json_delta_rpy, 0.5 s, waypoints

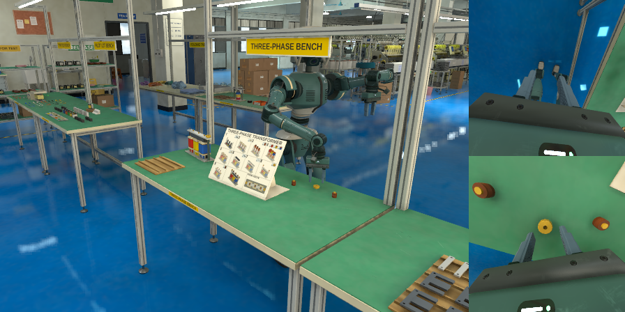R 515 -343 844, 0 0 -100, -70 -72 0, 49. L 421 123 1124, 0 0 -100, 0 -100 0, 43. Base. Camera 1745 -1555 1506, -82 49 -30, 51 86 0

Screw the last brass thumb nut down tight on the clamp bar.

{"right": {"position": {"x": 6.1, "y": -2.1, "z": -26.4}, "rotation": {"roll": -0.1, "pitch": -0.1, "yaw": 0.2}}, "left": {"position": {"x": 0.2, "y": 0.0, "z": -0.1}}, "base": {"forward": -0.3, "left": 0.1, "turn_left": 0.0}}
